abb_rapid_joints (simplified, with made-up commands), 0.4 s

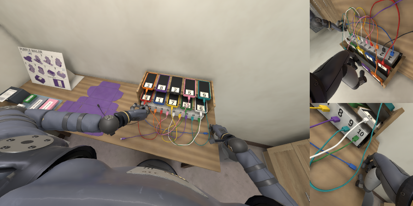R joints -11 44 -18 109 19 -43 26, 433 -294 -2, 7 1 -100, 99 15 7, 10, tips 18 29 106, 18 65 108, 6 43 74, -10 40 66, -22 39 60. L joints 34 68 -81 142 -17 -48 -25, 419 166 200, 96 13 -27, -1 91 42, 6, tips 18 -32 106, 18 -62 107, 6 -43 74, -10 -40 66, -21 -39 60. Torso joints 789. Base. Head 14 55. Camera 120 17 690, 56 14 -82, 24 -97 0
T_ROB_R: MoveAbsJ [-11.3,44.2,-18.4,108.7,19.5,-42.9,26.0], v10, fine, tool0;
T_ROB_R: g_MoveTo 9.5;
T_ROB_R: Set_thumb [17.7,29.4,106.3];
T_ROB_R: Set_index [17.9,64.7,108.0];
T_ROB_R: Set_middle [6.4,43.2,74.3];
T_ROB_R: Set_ring [-9.9,40.3,66.3];
T_ROB_R: Set_little [-21.7,39.1,60.1];
T_ROB_L: MoveAbsJ [34.5,67.6,-81.0,142.3,-17.1,-47.9,-25.3], v10, fine, tool0;
T_ROB_L: g_MoveTo 5.7;
T_ROB_L: Set_thumb [17.7,-31.9,106.0];
T_ROB_L: Set_index [18.2,-61.9,107.4];
T_ROB_L: Set_middle [6.4,-43.2,73.9];
T_ROB_L: Set_ring [-9.5,-40.5,66.0];
T_ROB_L: Set_little [-21.3,-39.3,59.5];
Set_torso [789.5];
Set_base [0.0,0.0,0.0];
Set_head [13.8,55.0];

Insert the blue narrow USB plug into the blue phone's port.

T_ROB_R: MoveAbsJ [-11.1,40.7,-19.6,109.9,15.5,-45.4,26.9], v80, fine, tool0;
T_ROB_R: g_MoveTo 9.9;
T_ROB_R: Set_thumb [17.7,28.8,105.9];
T_ROB_R: Set_index [18.2,65.1,107.5];
T_ROB_R: Set_middle [6.4,43.2,74.4];
T_ROB_R: Set_ring [-9.9,40.3,66.4];
T_ROB_R: Set_little [-21.5,39.1,60.1];
T_ROB_L: MoveAbsJ [34.5,67.6,-81.0,142.2,-17.0,-47.9,-25.3], v10, fine, tool0;
T_ROB_L: g_MoveTo 5.8;
T_ROB_L: Set_thumb [17.7,-31.6,105.8];
T_ROB_L: Set_index [18.1,-62.0,107.5];
T_ROB_L: Set_middle [6.3,-43.2,74.0];
T_ROB_L: Set_little [-21.1,-39.3,59.6];
Set_base [0.2,0.0,0.0];
Set_head [13.9,55.0];
